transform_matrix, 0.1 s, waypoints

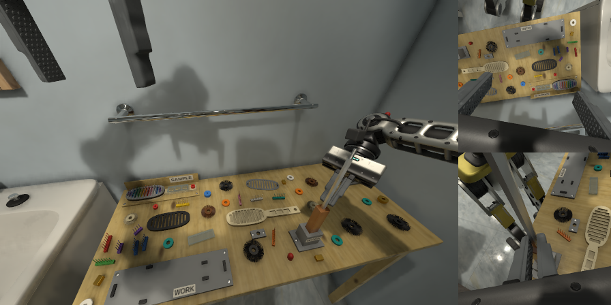R 413 -161 940, -63 47 -62, 59 80 0, 8. L 278 199 1220, 0 0 -100, 0 100 0, 110. Base. Camera 126 19 1246, 80 17 -58, 21 -98 0
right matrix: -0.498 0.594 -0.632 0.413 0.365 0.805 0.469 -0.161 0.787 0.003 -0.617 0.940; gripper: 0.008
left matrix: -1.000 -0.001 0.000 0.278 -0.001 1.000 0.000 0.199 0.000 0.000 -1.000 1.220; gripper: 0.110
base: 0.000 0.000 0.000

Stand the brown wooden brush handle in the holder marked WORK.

right matrix: -0.500 0.592 -0.632 0.413 0.364 0.806 0.467 -0.161 0.785 0.003 -0.619 0.921; gripper: 0.005
left matrix: -1.000 -0.001 0.001 0.278 -0.001 1.000 0.000 0.199 -0.001 0.000 -1.000 1.220
